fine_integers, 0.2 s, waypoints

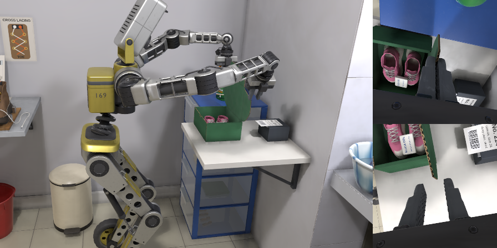R 584 -166 253, 0 50 -87, 100 3 2, 26. L 575 216 232, 2 -9 -100, 100 1 2, 2. Base. Camera -43 -1597 722, 21 90 -37, 98 -21 5
58387,-16637,25334,-18958,-19623,-5255,2630,57545,21561,23159,21590,21743,-781,201,0,0,0

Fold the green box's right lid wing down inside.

58332,-15278,24133,-19040,-19546,-5275,2629,57532,21558,23162,21604,21765,-789,3,-4,1,-4
